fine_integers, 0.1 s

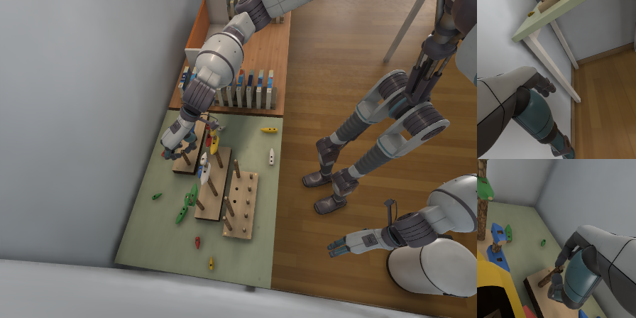R 761 -71 872, 8 3 -100, 97 24 9, 7, tips 24 37 133, 27 72 136, 9 56 78. L 249 382 652, 0 0 -100, -100 0 0, 119, tips 21 14 152, 30 -130 154, 6 -130 154. Base. Camera 618 406 1627, -6 -46 -89, -96 27 -8
76122,-7051,87234,18990,24387,1153,662,2411,3696,13310,2712,7183,13581,875,5613,7849,24914,38228,65226,22209,-22212,1,11900,2138,1358,15192,2995,-12964,15359,579,-13015,15447,0,0,0

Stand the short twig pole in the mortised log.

76822,-7809,88228,17656,25070,883,2045,2412,2721,13418,2506,8507,13480,875,5464,8653,24923,38224,65236,22216,-22212,9,11900,2135,1348,15195,2996,-12955,15362,580,-13005,15449,-10,13,-2
